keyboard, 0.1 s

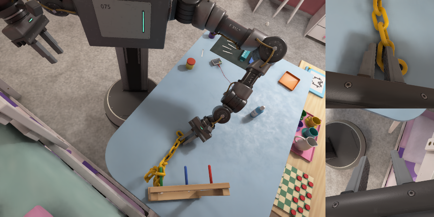R -299 432 396, 38 91 -14, -9 -12 -99, 36. L 172 775 234, -71 57 -42, -59 -14 80, 14. Base. Camera 793, 8 89 46, 100 -9 0

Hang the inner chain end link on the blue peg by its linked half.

L> r1 z7
